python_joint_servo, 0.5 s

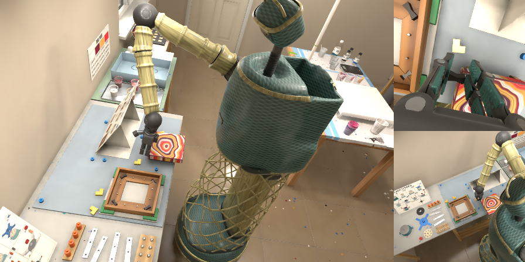R joints 115 19 29 129 66 40 -51, 530 -110 924, 12 -5 -99, -29 -96 1, 31. Torso joints 820. Base. Camera 626 905 2067, -25 -69 -68, -97 19 16
arm.servo_j([2.009, 0.323, 0.511, 2.253, 1.150, 0.703, -0.886])
arm.gripper.move(0.031)
torso.move(0.820)
base.move(0.000, 0.000, 0.000)

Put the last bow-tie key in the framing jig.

arm.servo_j([2.007, 0.065, 0.592, 2.242, 0.983, 0.633, -1.182])
arm.gripper.move(0.000)
